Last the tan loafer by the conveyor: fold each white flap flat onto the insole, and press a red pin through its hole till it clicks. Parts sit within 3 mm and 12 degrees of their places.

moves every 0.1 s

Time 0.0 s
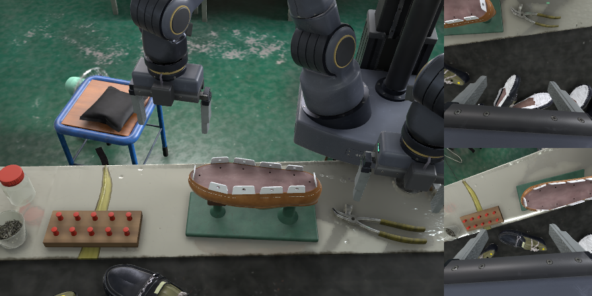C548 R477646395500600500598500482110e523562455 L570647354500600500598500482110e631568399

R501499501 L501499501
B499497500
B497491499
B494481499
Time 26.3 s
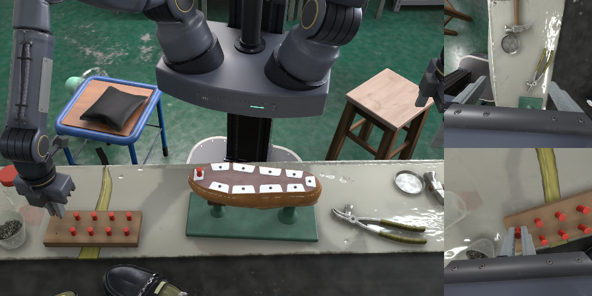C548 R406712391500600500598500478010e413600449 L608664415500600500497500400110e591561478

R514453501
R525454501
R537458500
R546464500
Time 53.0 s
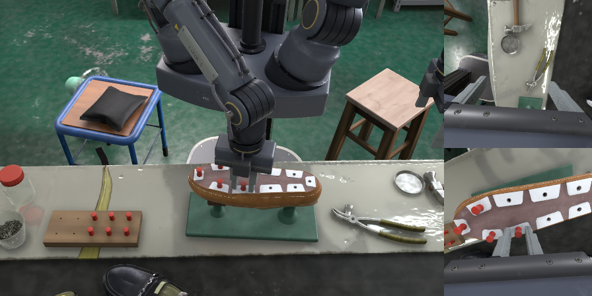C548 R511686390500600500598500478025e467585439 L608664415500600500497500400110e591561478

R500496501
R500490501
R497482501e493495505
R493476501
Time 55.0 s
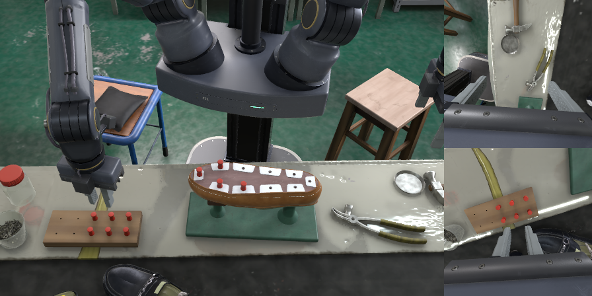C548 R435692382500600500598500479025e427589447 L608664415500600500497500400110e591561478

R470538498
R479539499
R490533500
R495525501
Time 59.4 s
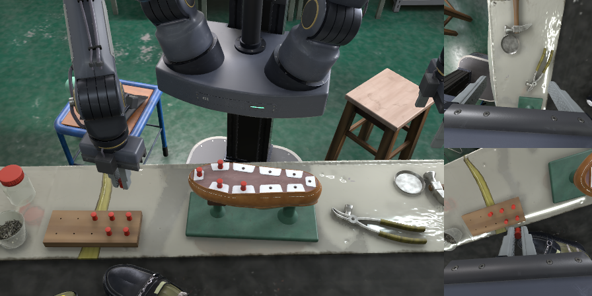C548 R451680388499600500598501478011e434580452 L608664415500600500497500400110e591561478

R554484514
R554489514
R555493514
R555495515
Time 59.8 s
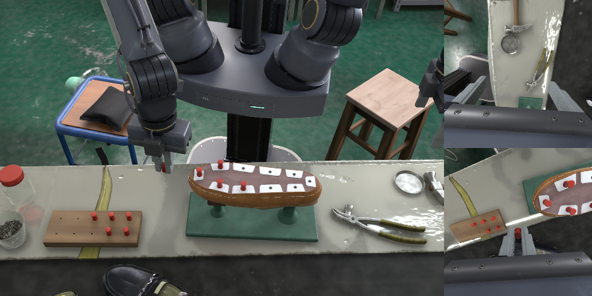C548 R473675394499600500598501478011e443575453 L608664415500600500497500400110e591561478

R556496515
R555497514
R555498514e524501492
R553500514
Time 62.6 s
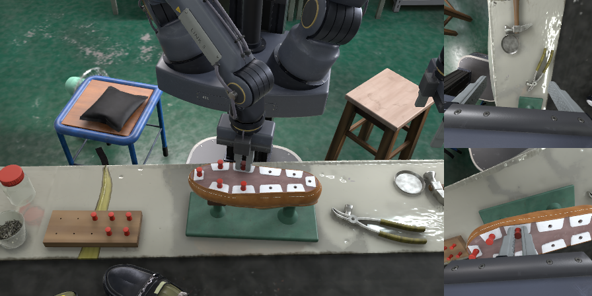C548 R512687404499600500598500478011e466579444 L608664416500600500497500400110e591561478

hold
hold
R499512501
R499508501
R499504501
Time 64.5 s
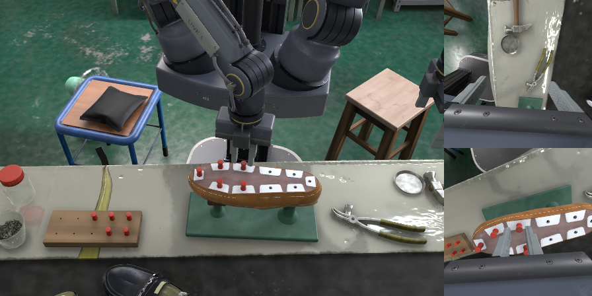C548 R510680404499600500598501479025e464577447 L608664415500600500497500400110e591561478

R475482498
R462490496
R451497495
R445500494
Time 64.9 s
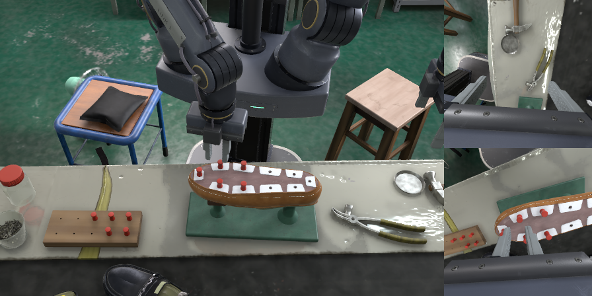C548 R495677402500600500598500478025e455574451 L608664415500600500497500400110e591561478

R444501494e468501509
R443502494
R443502494
R444503493
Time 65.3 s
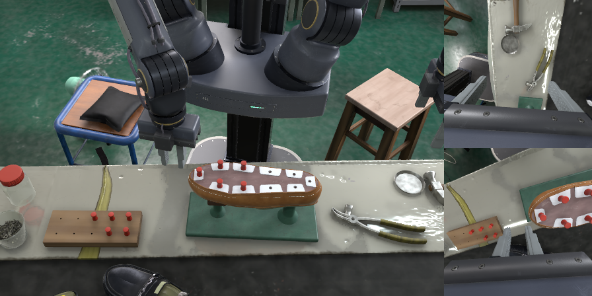C548 R472678398500600500598500479025e443575455 L608664415500600500497500400110e591561478

R444505493
R444509494
R445515494
R450520494
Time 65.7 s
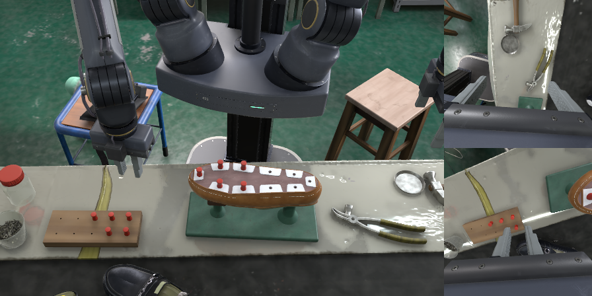C548 R449682395500600500598500479025e433577456 L608664415500600500497500400110e591561478

R452527495
R455531495
R458536496
R464538496
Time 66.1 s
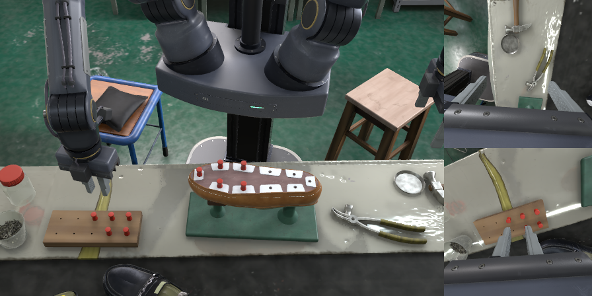C548 R432696392500600500598500479025e426585452 L608664415500600500497500400110e591561478

R475539497
R484539499
R493530500
R497520500
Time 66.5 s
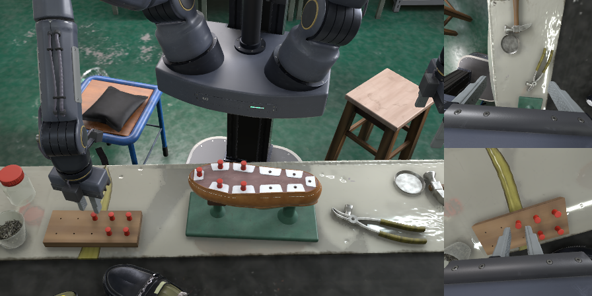C548 R426710391500600500598500479025e422595446 L608664415500600500497500400110e591561478

R499509501
hold
hold
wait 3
R501499500
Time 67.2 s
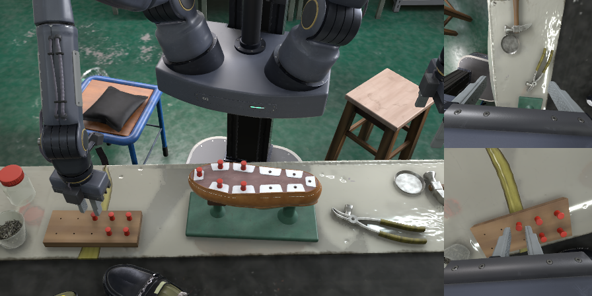C548 R426712392500600500598500479025e422596445 L608664415500600500497500400110e591561478

hold
hold
R501500501
hold
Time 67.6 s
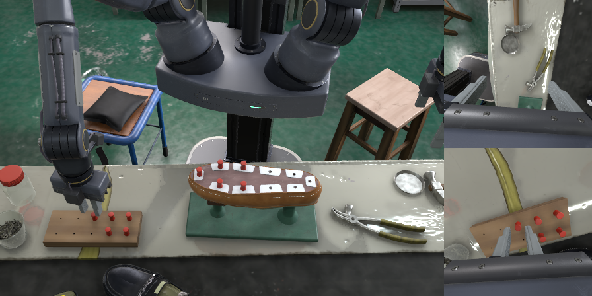C548 R426712391500600500598500479025e422596445 L608664415500600500497500400110e591561478

hold
R500502501
R500506501e495506499
R500511501e495509496
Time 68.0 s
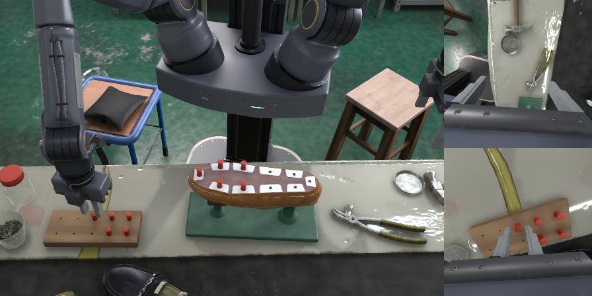C548 R426713391499600500598501478025e422597445 L608664415500600500497500400110e591561478

R500515501e497510494
R500514501e500509494
R500510501
hold
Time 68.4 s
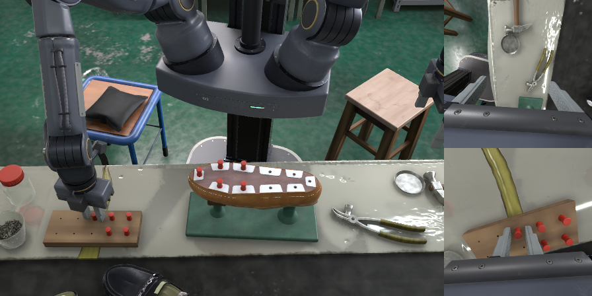C548 R426719392500600500598500478025e421600443 L608664415500600500497500400110e591561478

hold
hold
R500499501500500500475
hold
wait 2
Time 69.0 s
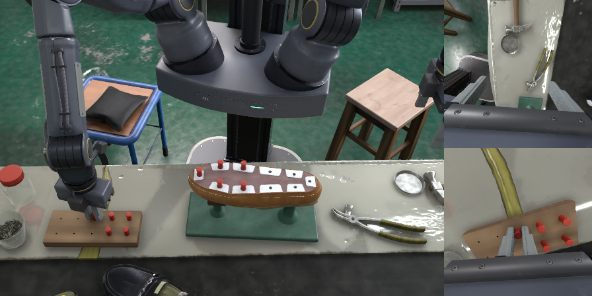C548 R426718392500600500598500479011e421600443 L608664415500600500497500400110e591561478

hold
hold
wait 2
R500493501
R500484501
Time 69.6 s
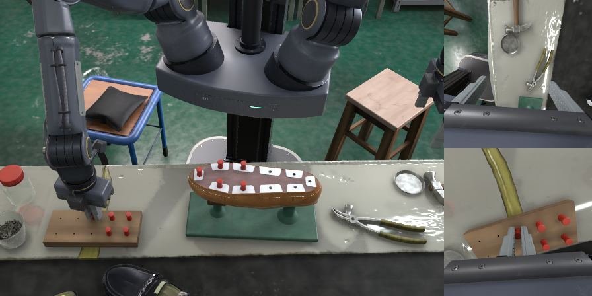C548 R426717392499600500598501478010e421600443 L608664415500600500497500400110e591561478

R501471500
R504460500
R511454501
R518451501
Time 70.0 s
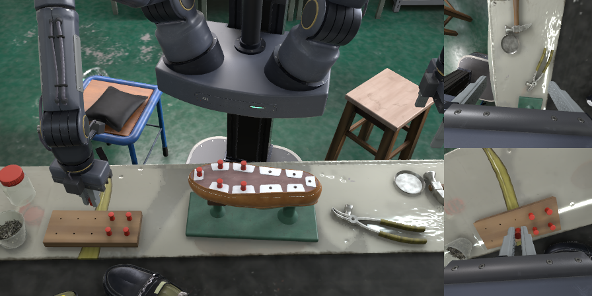C548 R429701392499600500598501478010e423591449 L608664415500600500497500400110e591561478

R529455500
R537458499
R544462499
R546466500
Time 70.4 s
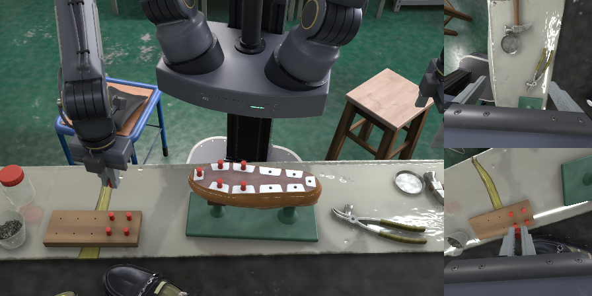C548 R444684391499600500598501479010e430581454 L608664415500600500497500400110e591561478

R550472500
R553478500
R555485500
R556490500e521498490
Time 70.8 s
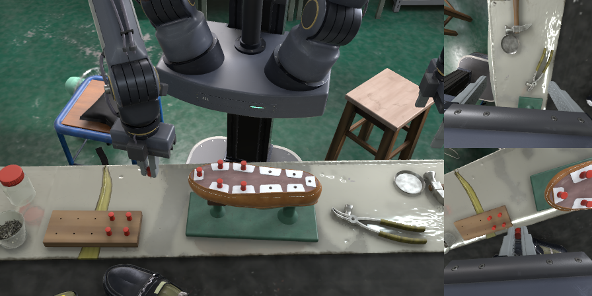C548 R466676392499600500598501478010e439577454 L608664415500600500497500400110e591561478

R556493499e522501488
R557495499
R557497499
R557498500
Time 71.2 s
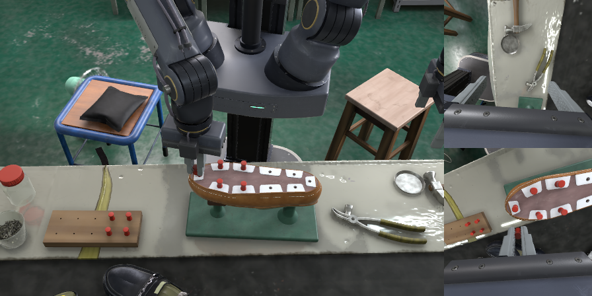C548 R490674391499600500598501478010e450577449 L608664415500600500497500400110e591561478

R556498500
R557499500
R558499500
R555501500
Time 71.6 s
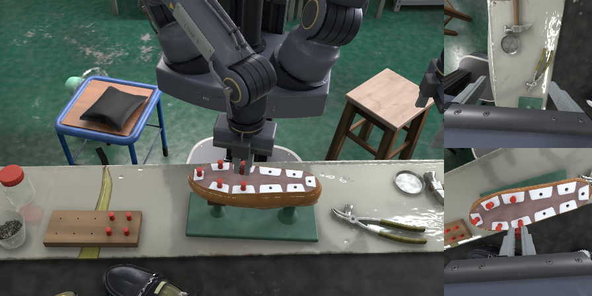C548 R513674391499600500598501478010e464580444 L608664415500600500497500400110e591561478

R546505499
R535511500
R520514500
R508514501
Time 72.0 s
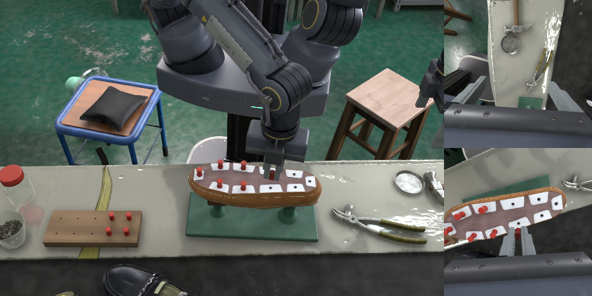C548 R526679391499600500598501478010e475585440 L608664415500600500497500400110e591561478

R501509501
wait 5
R499499501
hold
hold
R498503501
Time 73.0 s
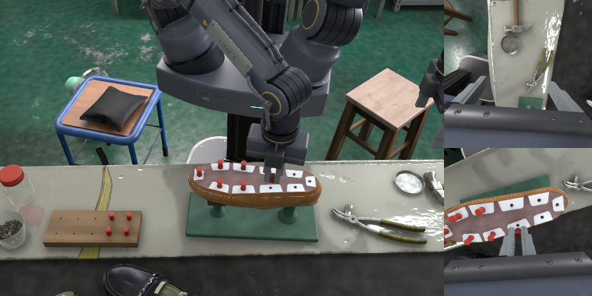C548 R526681391499600500598501478010e476586439 L608664415500600500497500400110e591561478

R498506501
R498509501e498505495
R499510501
R500514501
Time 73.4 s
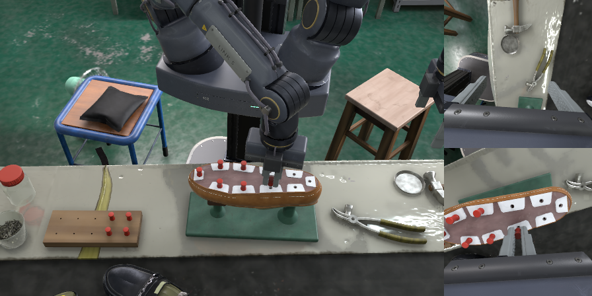C548 R525684391499600500598501478010e475587438 L608664415500600500497500400110e591561478

R500517501
R499519501
R498520501
R498520501
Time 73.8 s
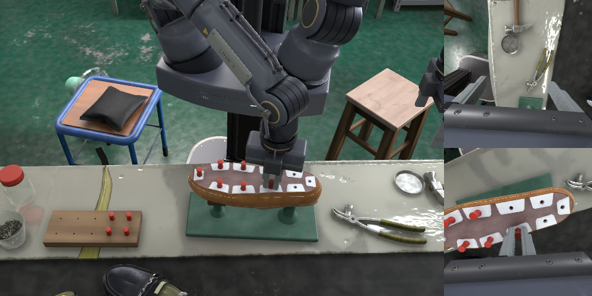C548 R526686391500600500598500478010e476588437 L608664416500600500497500400110e591561477

hold
R498516501500500500500
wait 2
R498512501
R498507501
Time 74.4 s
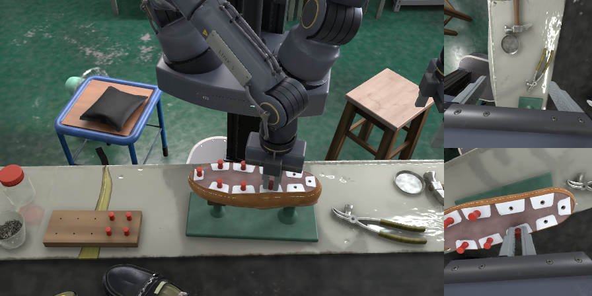C548 R526687391500600500598500478010e476588437 L608664416500600500497500400110e591561478

R498503501
R498499501
R499498501
hold
hold
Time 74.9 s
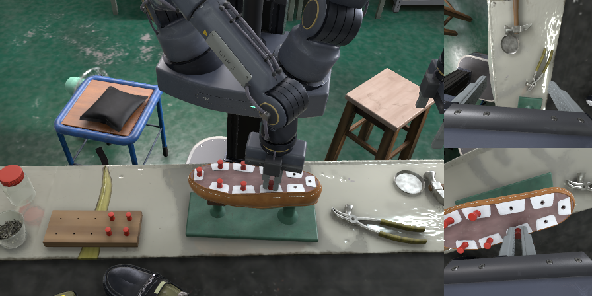C548 R526687391500600500598500478010e476588437 L608664415500600500497500400110e591561478

hold
R499498501500500500515
hold
hold
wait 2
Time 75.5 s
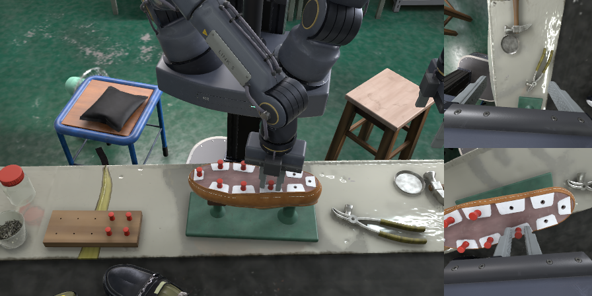C548 R526686391500600500598500478025e476588437 L608664415500600500497500400110e591561478

hold
R499499501
R499493501
R498486501
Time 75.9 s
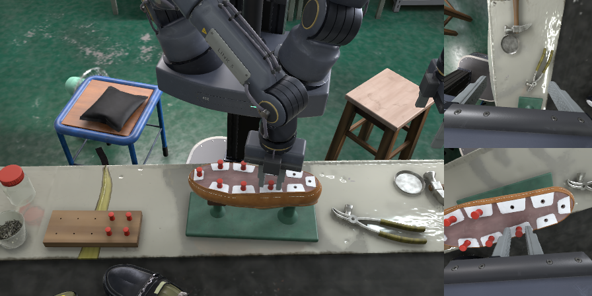C548 R525684391500600500598500478025e476588438 L608664415500600500497500400110e591561478

R495478501
R487476501
R472482499
R457492497
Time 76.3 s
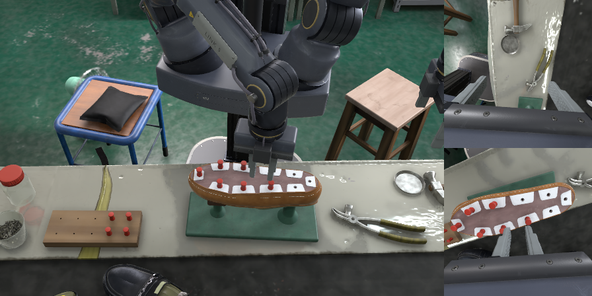C548 R518677391500600500598500478025e471583441 L608664415500600500497500400110e591561478

R447499496
R442499496
R442499497e464496508
R441500496e464498508
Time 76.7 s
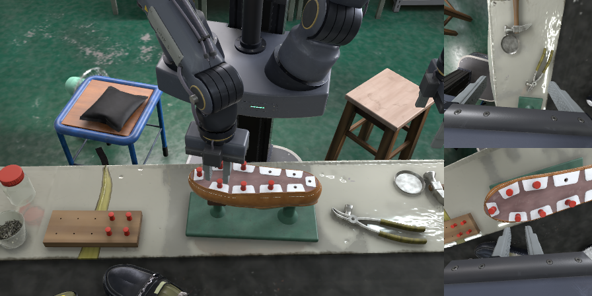C548 R495677388500600500598500478025e457580444 L608664415500600500497500400110e591561478

R442501496
R442502496
R441503496
R443505496
